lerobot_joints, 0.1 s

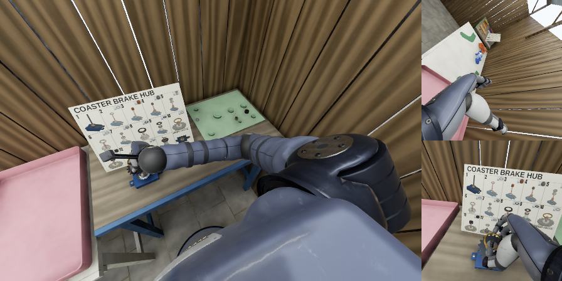R joints 37 21 -65 115 3 -83 103, 500 29 998, 21 49 -85, 93 -37 1, 22, tips 16 21 107, 17 72 108, 7 44 66, -10 41 60, -22 40 54. L joints 28 16 24 143 -5 -95 114, 476 444 1339, 100 1 7, -2 -92 40, 96, tips 15 12 123, 21 -106 124, 4 -106 125, -13 -107 122, -28 -104 102. Torso joints 817. Base. Head -36 55. Camera 109 -43 1518, 47 -34 -82, -59 -80 0
{"right_j1.pos": 36.8, "right_j2.pos": 20.7, "right_j3.pos": -64.9, "right_j4.pos": 114.8, "right_j5.pos": 2.7, "right_j6.pos": -82.9, "right_j7.pos": 103.5, "right_grip.pos": 23, "right_thumb_x.pos": 16.3, "right_thumb_y.pos": 20.7, "right_thumb_z.pos": 106.9, "right_index_x.pos": 16.5, "right_index_y.pos": 71.8, "right_index_z.pos": 108.3, "right_middle_x.pos": 6.5, "right_middle_y.pos": 43.8, "right_middle_z.pos": 66.5, "right_ring_x.pos": -10.3, "right_ring_y.pos": 41.2, "right_ring_z.pos": 59.6, "right_little_x.pos": -22.0, "right_little_y.pos": 40.0, "right_little_z.pos": 54.1, "left_j1.pos": 27.7, "left_j2.pos": 16.0, "left_j3.pos": 24.5, "left_j4.pos": 142.7, "left_j5.pos": -5.3, "left_j6.pos": -95.2, "left_j7.pos": 113.8, "left_grip.pos": 100, "left_thumb_x.pos": 15.0, "left_thumb_y.pos": 12.0, "left_thumb_z.pos": 123.1, "left_index_x.pos": 21.1, "left_index_y.pos": -105.7, "left_index_z.pos": 124.2, "left_middle_x.pos": 4.0, "left_middle_y.pos": -106.2, "left_middle_z.pos": 125.3, "left_ring_x.pos": -12.6, "left_ring_y.pos": -106.9, "left_ring_z.pos": 121.5, "left_little_x.pos": -28.2, "left_little_y.pos": -104.4, "left_little_z.pos": 102.2, "t1.pos": 817.0, "forward.pos": 0.0, "left.pos": 0.0, "turn_left.pos": 0.0, "pan.pos": -36.4, "tilt.pos": 54.6}

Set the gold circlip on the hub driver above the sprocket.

{"right_j1.pos": 35.8, "right_j2.pos": 20.8, "right_j3.pos": -65.4, "right_j4.pos": 113.8, "right_j5.pos": 1.6, "right_j6.pos": -81.4, "right_j7.pos": 103.8, "right_grip.pos": 8, "right_thumb_x.pos": 15.5, "right_thumb_y.pos": 22.6, "right_thumb_z.pos": 106.0, "right_index_x.pos": 17.4, "right_index_y.pos": 67.1, "right_index_z.pos": 106.6, "right_middle_x.pos": 6.5, "right_middle_y.pos": 43.8, "right_middle_z.pos": 66.0, "right_ring_x.pos": -10.4, "right_ring_y.pos": 41.6, "right_ring_z.pos": 59.1, "right_little_x.pos": -21.3, "right_little_y.pos": 40.5, "right_little_z.pos": 53.7, "left_j1.pos": 27.7, "left_j2.pos": 16.0, "left_j3.pos": 24.5, "left_j4.pos": 142.7, "left_j5.pos": -5.3, "left_j6.pos": -95.2, "left_j7.pos": 113.8, "left_grip.pos": 100, "left_thumb_x.pos": 15.0, "left_thumb_y.pos": 12.0, "left_thumb_z.pos": 123.1, "left_index_x.pos": 21.1, "left_index_y.pos": -105.6, "left_index_z.pos": 124.2, "left_middle_x.pos": 4.0, "left_middle_y.pos": -106.2, "left_middle_z.pos": 125.3, "left_ring_x.pos": -12.6, "left_ring_y.pos": -106.9, "left_ring_z.pos": 121.5, "left_little_x.pos": -28.2, "left_little_y.pos": -104.4, "left_little_z.pos": 102.2, "t1.pos": 817.0, "forward.pos": -0.1, "left.pos": -0.1, "turn_left.pos": 0.0, "pan.pos": -36.3, "tilt.pos": 54.6}
